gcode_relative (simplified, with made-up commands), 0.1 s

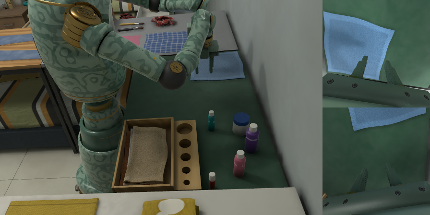R 480 -111 888, 0 -1 -100, 99 -16 0, 45. L 506 84 881, -1 0 -100, -99 17 1, 45. Base. Camera 259 -1116 1537, 2 78 -63, 99 -11 -10

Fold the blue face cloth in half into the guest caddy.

T1 G91 G1 X11.1 Y14.9 Z-6.1
T2 G91 G1 X11.0 Y15.5 Z-6.0
